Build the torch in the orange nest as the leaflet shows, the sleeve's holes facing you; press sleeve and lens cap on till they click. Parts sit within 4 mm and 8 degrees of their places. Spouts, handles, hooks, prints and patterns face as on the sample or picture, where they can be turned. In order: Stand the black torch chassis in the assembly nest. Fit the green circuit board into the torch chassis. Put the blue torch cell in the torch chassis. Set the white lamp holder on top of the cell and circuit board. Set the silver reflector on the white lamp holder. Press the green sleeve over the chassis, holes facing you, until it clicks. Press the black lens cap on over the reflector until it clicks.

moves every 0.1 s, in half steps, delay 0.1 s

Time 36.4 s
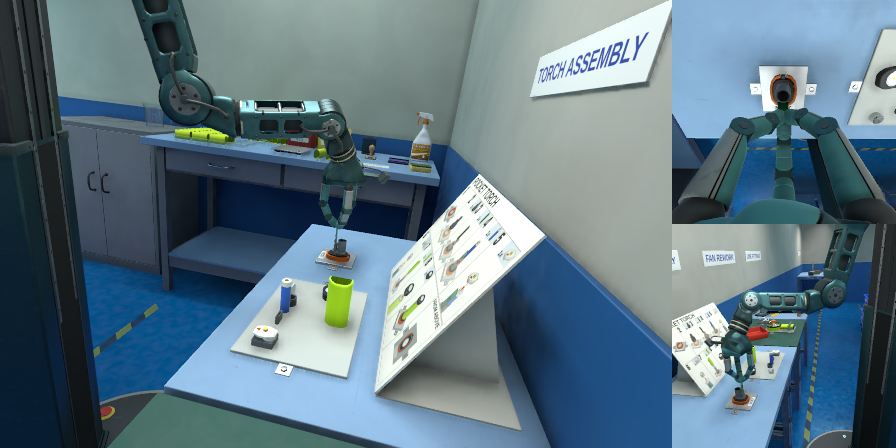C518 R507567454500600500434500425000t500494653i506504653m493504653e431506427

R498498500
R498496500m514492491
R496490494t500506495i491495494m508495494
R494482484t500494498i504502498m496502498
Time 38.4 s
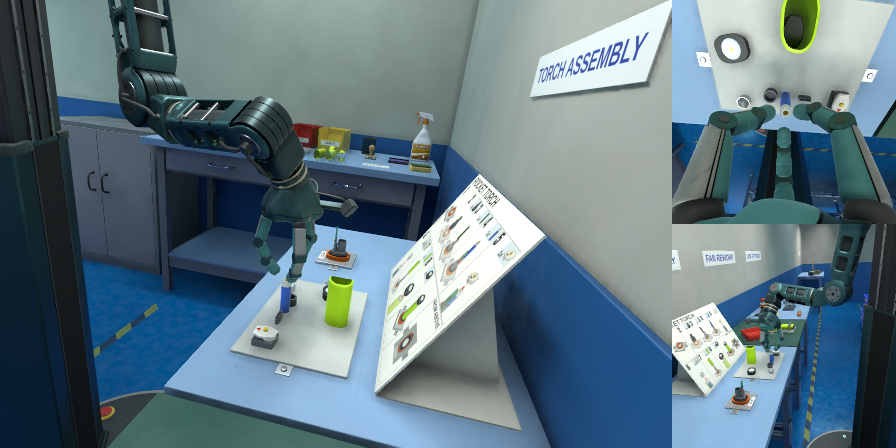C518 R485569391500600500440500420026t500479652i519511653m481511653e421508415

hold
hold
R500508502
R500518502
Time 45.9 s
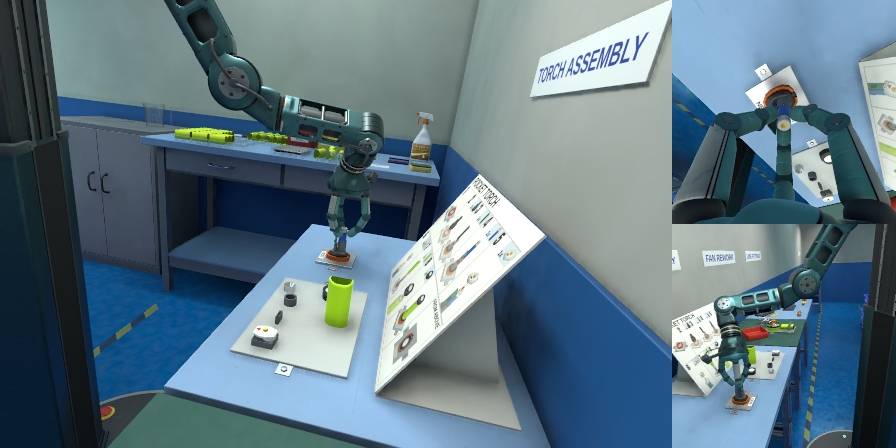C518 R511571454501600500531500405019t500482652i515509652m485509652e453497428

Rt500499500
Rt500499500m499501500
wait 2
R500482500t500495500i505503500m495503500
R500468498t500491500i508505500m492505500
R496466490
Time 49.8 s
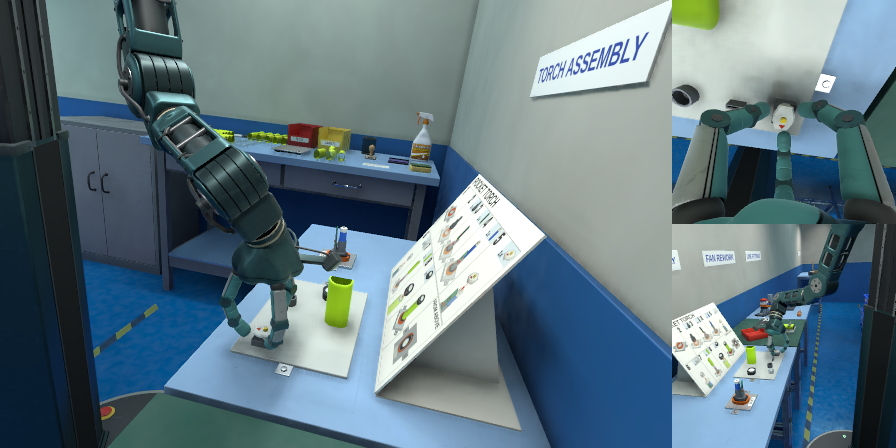C518 R480584367500600500450500413039t500472652i524514653m476514652e431503399

Rt500505500i496497500m504498500
hold
Rt500505500i496497500m504498500
Rt500505500i495497500m504498500
Rt500505500i495497500m504498500
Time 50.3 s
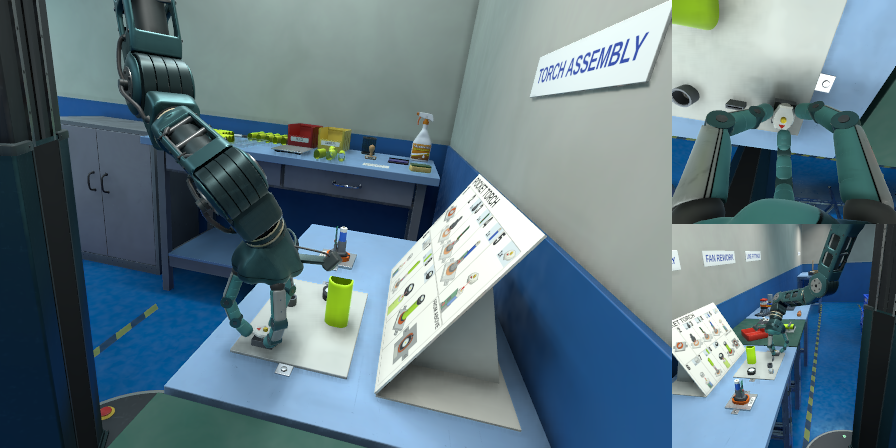C518 R480583367500600500450500413031t500477652i520512653m479512652e431503399

Rt500500499i499500500m501499500
Rt500504498i494497497m504497498
Rt500507496i490494494m509495495
Rt500509497i488493494m510494495
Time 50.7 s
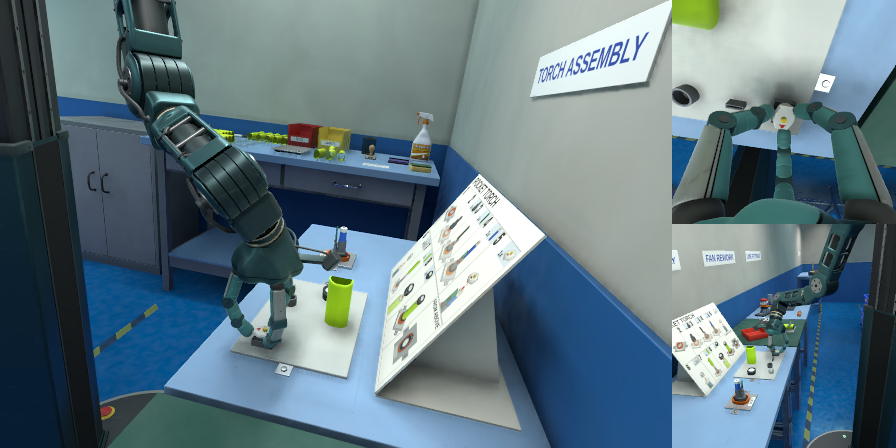C518 R480583367500600500450500413028t500478652i520511653m480511653e431503399

hold
Rt500506498i490494496m507496498
hold
Ri490494495
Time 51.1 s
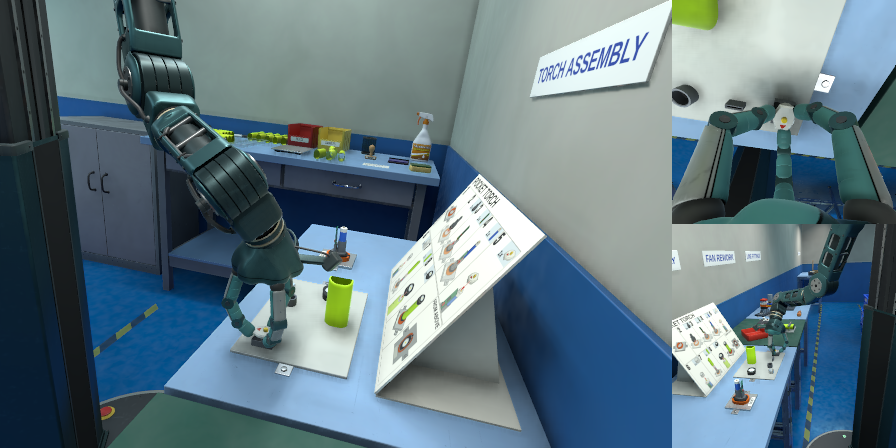C518 R480583367500600500450500413026t500479652i519511653m482511652e431503399

Rm507496497
hold
R500492504
R502480508
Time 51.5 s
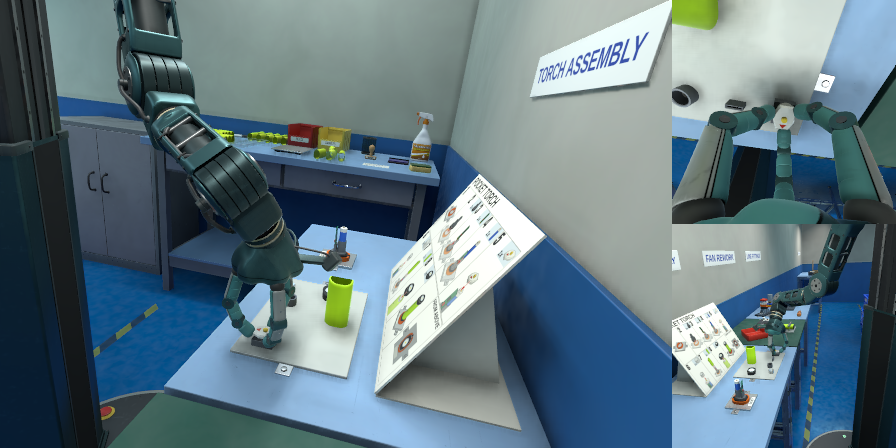C518 R480584367500600500450500413026t500479652i519511653m482511652e431503399

R508472524
R516470546
R521472570
R527472588
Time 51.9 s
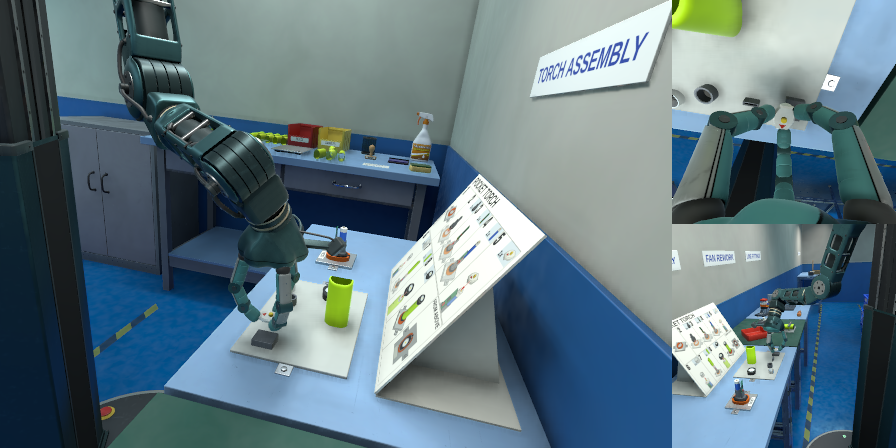C518 R482578373500600500450500413026t500479652i519511652m482511652e429504403

R531476598
R533478602t500507497i490493495m508496496
R533482602t500508496i489493494m510495495
R531484602t500509496i487492494m511494495
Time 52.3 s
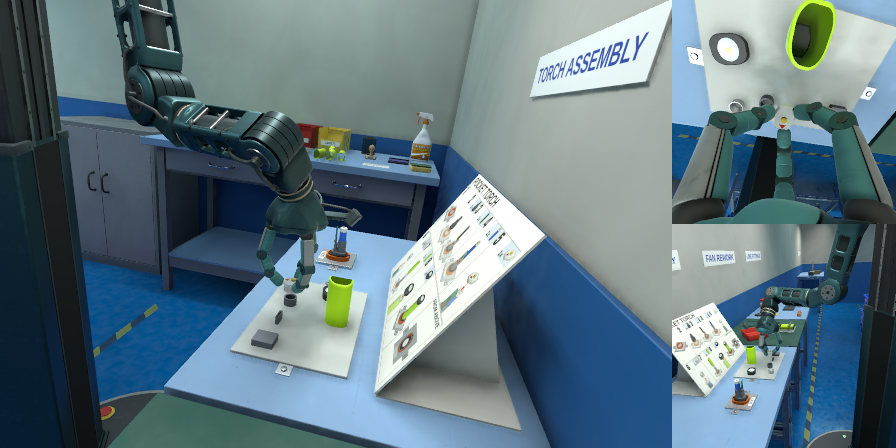C518 R488573393500600499450499413026t500479652i519511652m482511652e425507413

R531484602500500502500m511495495
R533484602i488492494
R535484602i488492494m510495495
R535482600
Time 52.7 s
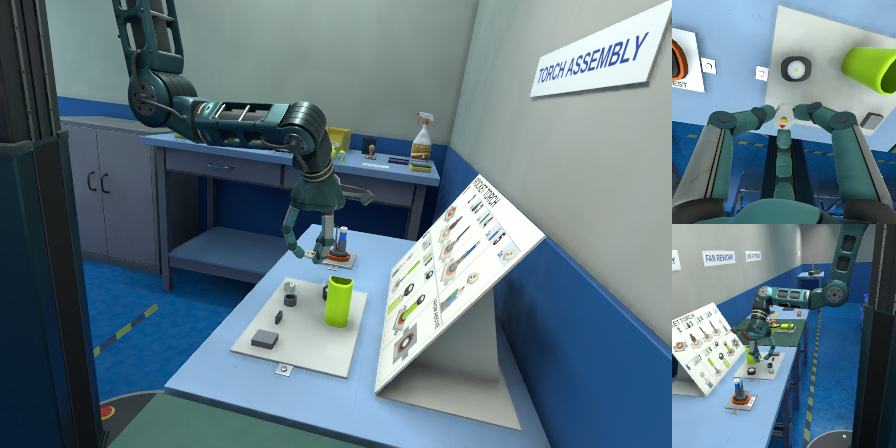C518 R495569415498600498450498413026t500479652i519511652m482510652e424508419

R535478600500502500500
R533478600
R531480596500500500500t500508497i490493495m508496496
R529484588i488492494m510495495
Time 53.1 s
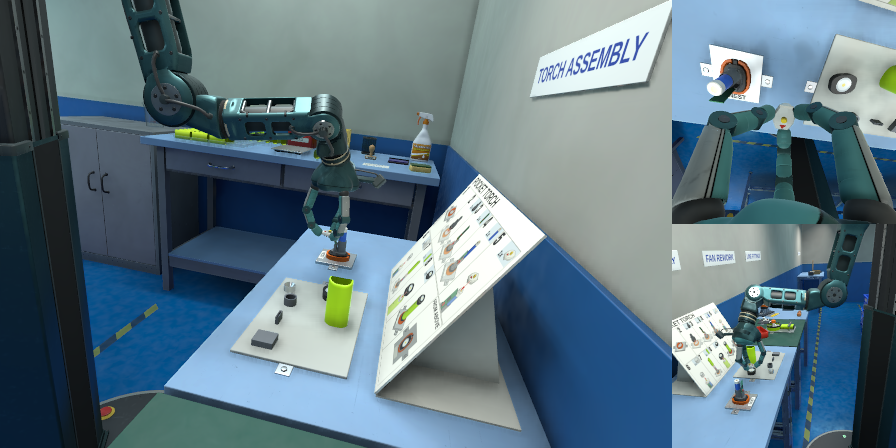C518 R503565437498600498450497414026t500479652i519511652m482510652e429507423

R525488572i490492495m508496496
R518494550t500507498i491493496m507497497
R508496528t500506498i492493496m506497498
R504498510i492493496
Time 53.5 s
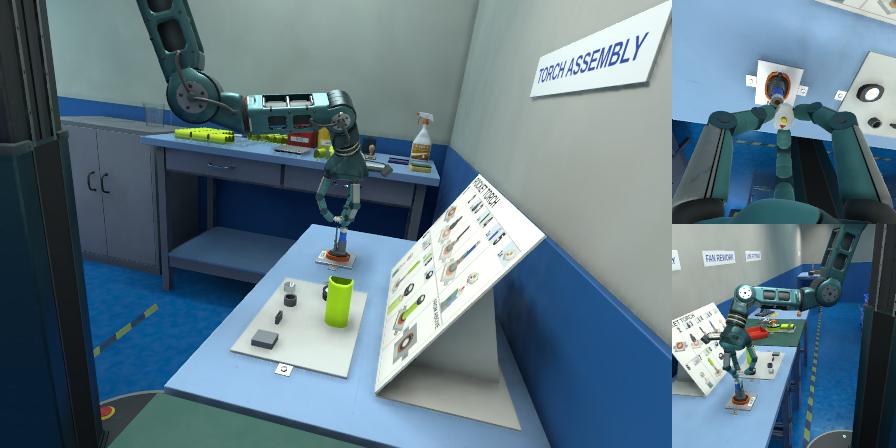C518 R508563453498600498450497414026t500479652i519511652m482511652e435505427

R500500502i492493496m507497497
Ri492493496m507497497
Ri492493496m507497497
R500502500i492493496m507497497
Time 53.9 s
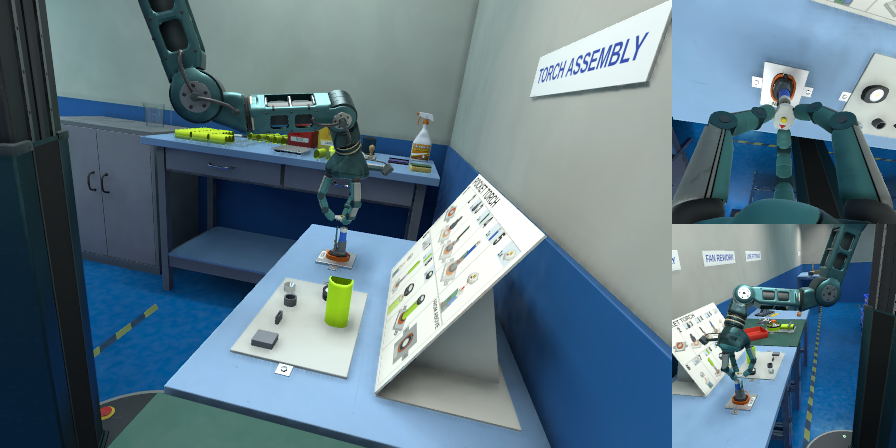C518 R508562454498600498450497414026t500479652i519511652m481511652e436505428

R500506498i492493496m507497497
R500510498i491493496m507497497
R500512500500502500500i491493496m507497497
R500510500i492493496m507497497
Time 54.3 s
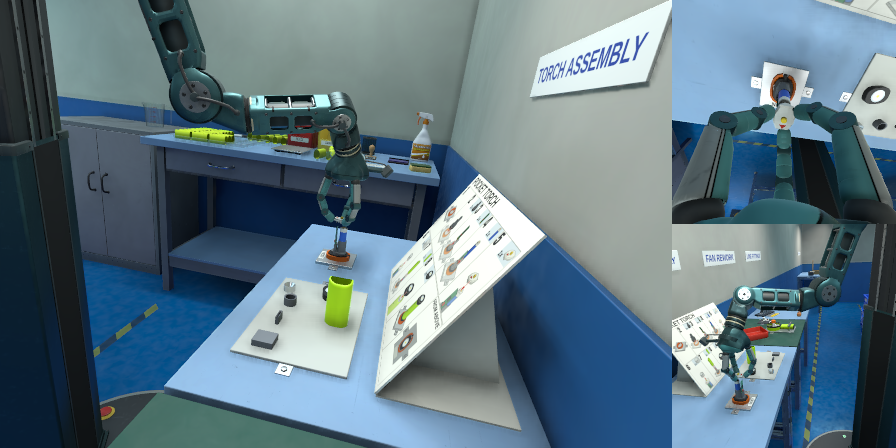C518 R508563454498600498450497414026t500479652i519511652m481511652e436505428

R500510500i491493495m507497497
R500512500i491493495m507497497
R500512500i491493495m507497497
R500510500t500507497i492493496m506497497
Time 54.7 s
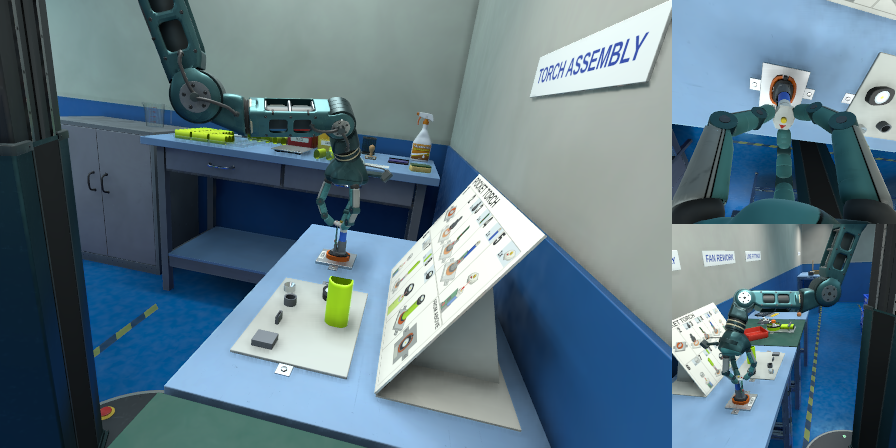C518 R508566454498600498449497414026t500479652i519511652m481511652e436505428

R498510500502502500500i492493496m506497497
R500508500i492493496
R500506500500500500500i492493496
Rt500507497i490492495m508496497
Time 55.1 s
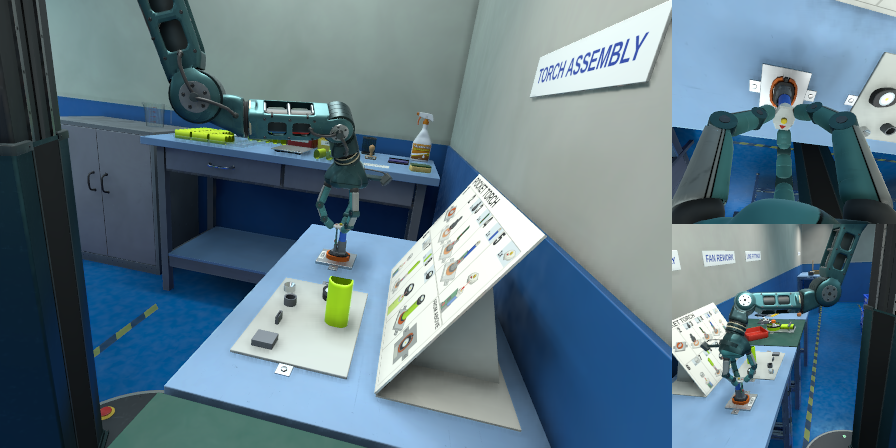C518 R508568454498600499448498414026t500479652i519511652m481511652e436505427

R498504500t500508496i489491494m509495496
R500500500t500509496i488491494m511495495
Ri488491494
Ri488491494
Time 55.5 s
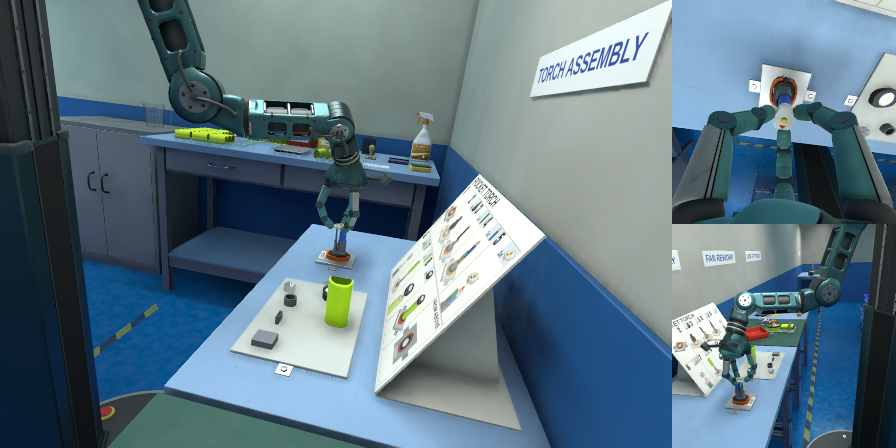C518 R508568454498600499449498414026t500479652i519511652m482511651e436505427

Ri489491495m510495496
Ri489491494m510495496
Ri488490494m510495496
Rt500505498i493495497m506497498
Rt500501500i499499500m501500500
Rt500499500i501500500m499500500
R498502500t500498500i501501500m499501500
Ri502501499m498501499
Rt500497500i502501500m498501500
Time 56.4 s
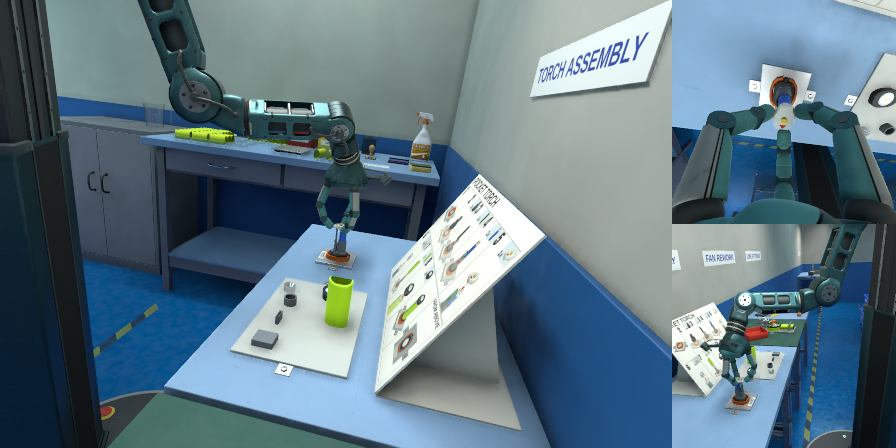C518 R508568454498600499449498414029t500478652i520512653m480511652e436505427

Ri502501500m498501500
Rt500498500i502501500
Rt500498500m498501500
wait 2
Rt500499500
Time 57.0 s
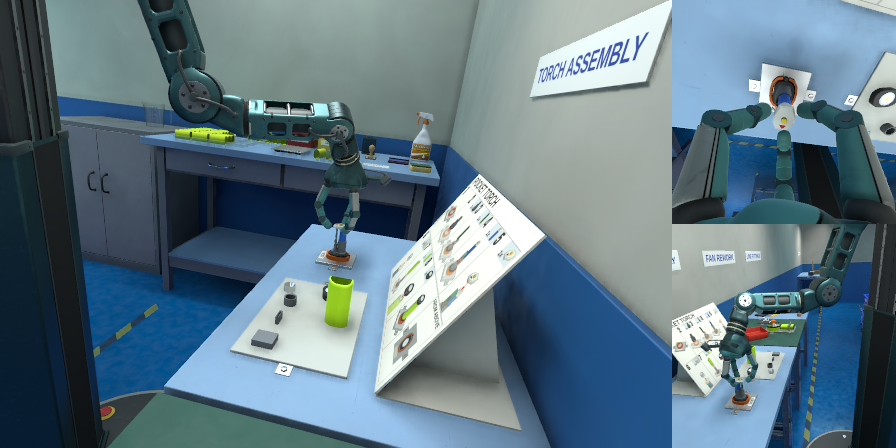C518 R508568454498600499449498414037t500473652i523513652m477513652e436505427

Rm499501500
Ri501500500
hold
R500492500t500501500i499499500m501499500
R500478500t500504499i494496498m505497499
R498470494t500501500i499500500m500500501
R492470484t500499501
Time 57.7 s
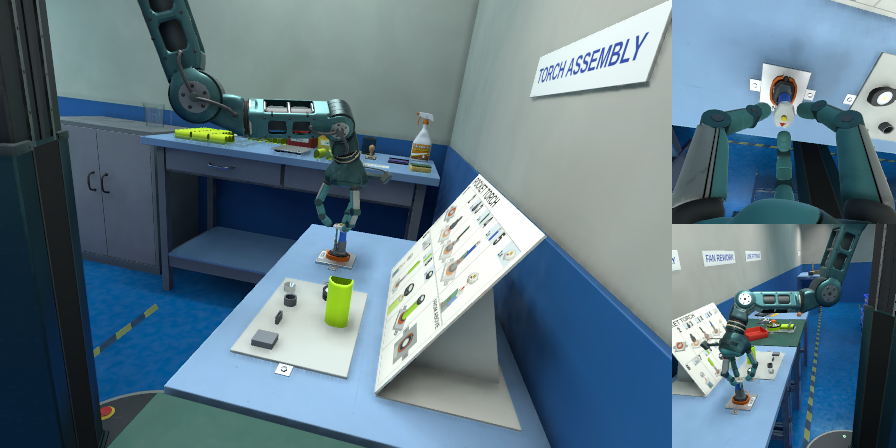C518 R508566454499600499449498414035t500474652i522513652m478513652e435505427

R482478468500496500500t500498501i503502501m498501501
R470492448500494500500
R463508432500492500500
R459526424500492500500
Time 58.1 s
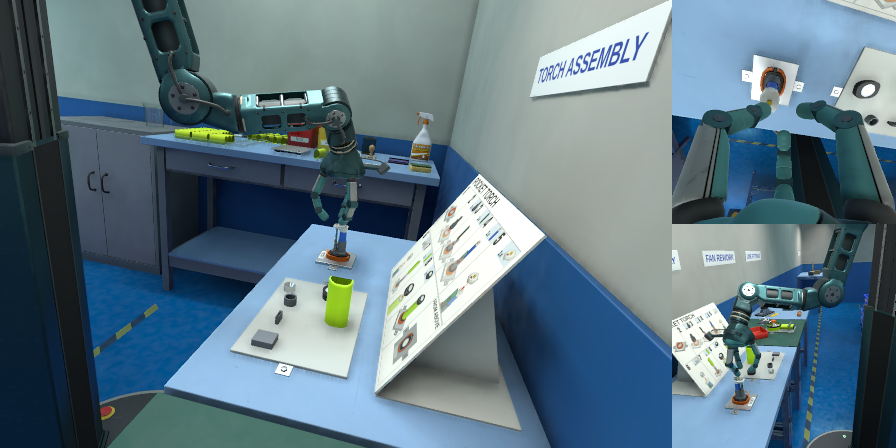C518 R505561447499600499451498413036t500473653i523513652m477513652e431506425

R459538422502492500500
R461548424502492500500
R463550424500492500500
R461550426498492500500
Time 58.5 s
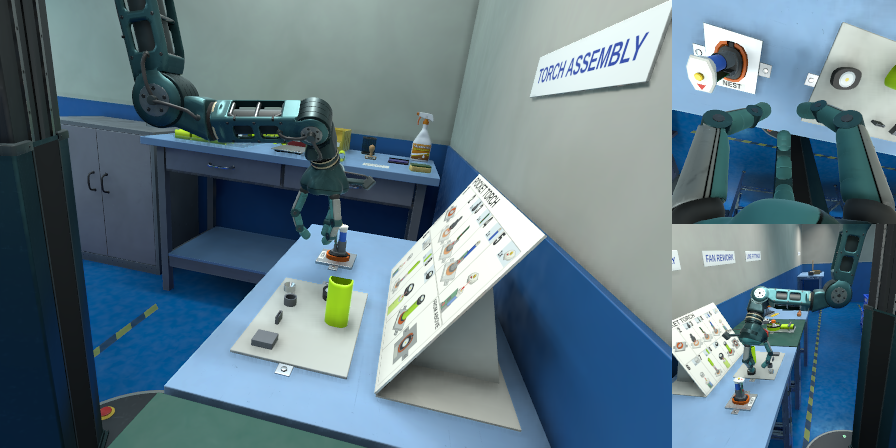C518 R496569431499600500456500410037t500473653i523513652m477513652e423508421

R463544428498492500500
R465536434500492500500
R472526444
R480516462500498500500
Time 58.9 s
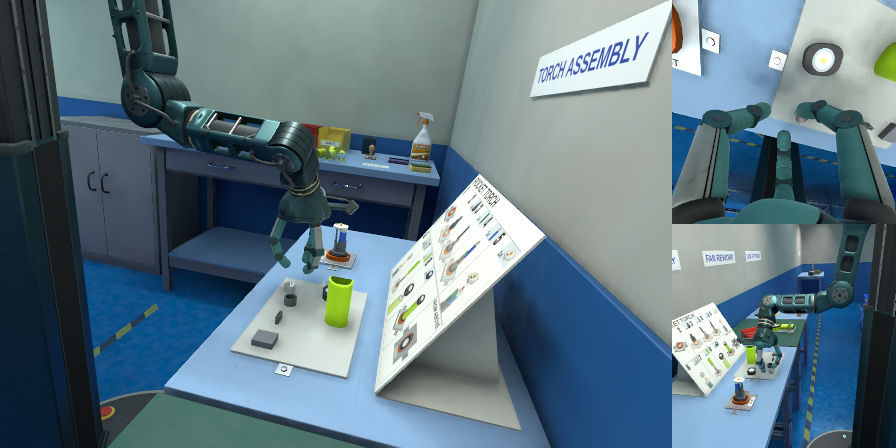C518 R488578415500600500461500408037t500473653i523513652m477513652e420508419

R488508478498498500500
R496504490
hold
hold
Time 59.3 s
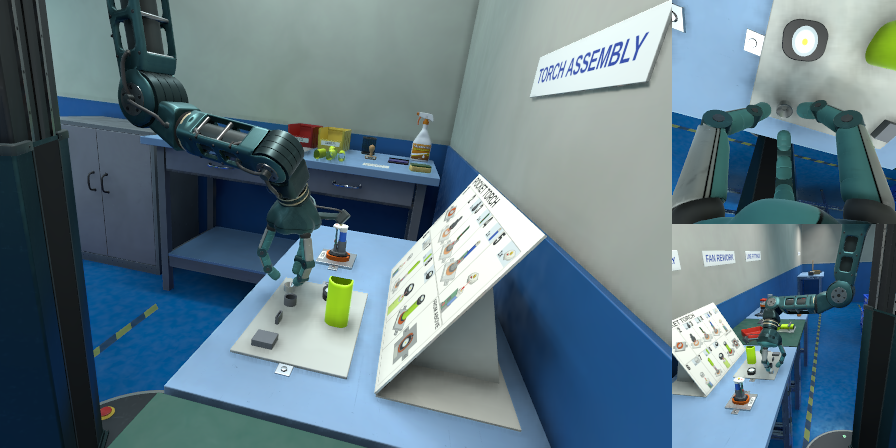C518 R485581410500600500463500407037t500473653i523513652m477513652e419508418

hold
R500512500t500501500i499500500m501499500
R500526500t500505498i495497498m506497498
R500526500t500502500i499499500m502499500
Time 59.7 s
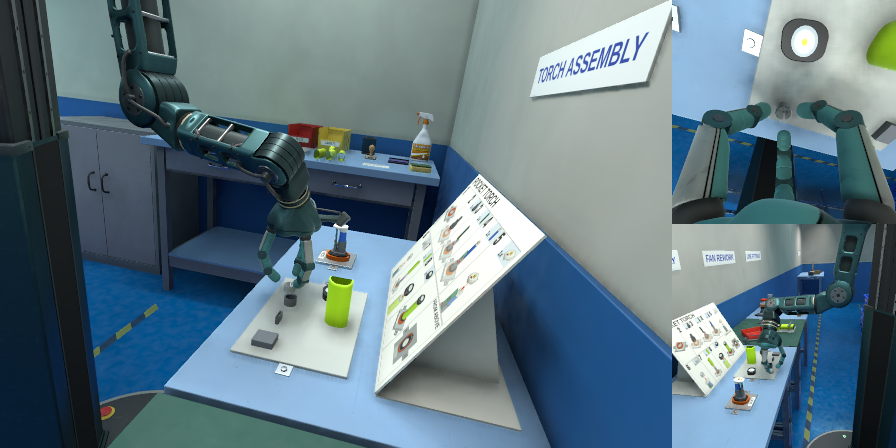C518 R485582409500600500463500407036t500474653i523513652m478513652e420508418

R500518500t500503499i497499499m503498499
R500510500t500505499i494497498m506497498
Rt500499501i500500501m499501501
Rt500498501
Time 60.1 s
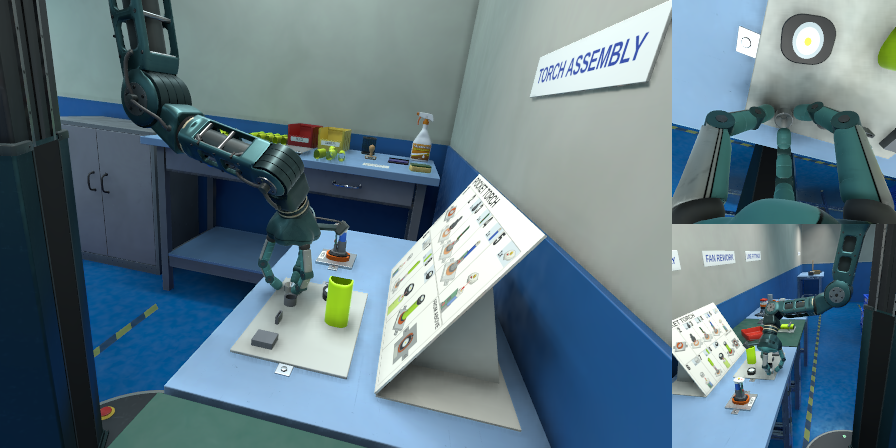C518 R485586409500600500463500407025t500479651i518510651m483510651e421508418

hold
Rt500503500i499500501m502499500
Rt500505500i496498500m504497500
Rt500505500
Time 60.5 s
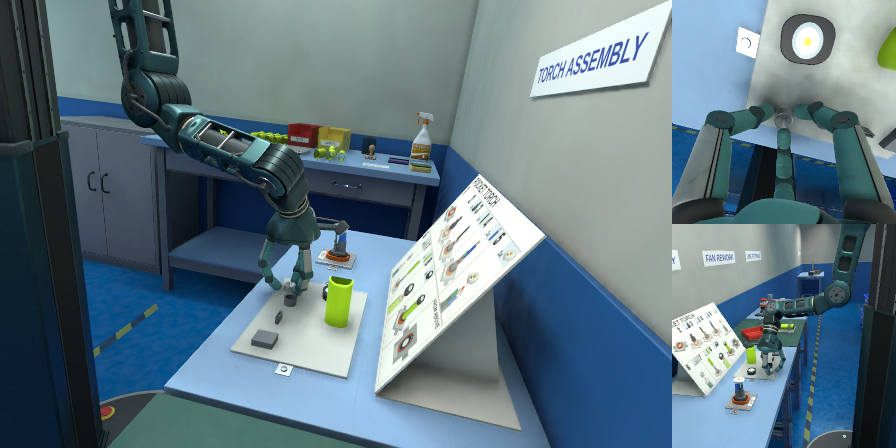C518 R485586409500600500463500407028t500478652i520511653m481511652e421508418

Rt500505500i495497500m504498500
Rt500505500i496498500m505497500
Rt500501500i499500500m501499500
Rt500504498i495497497m506497497
Rt500507496i490494494m510494494
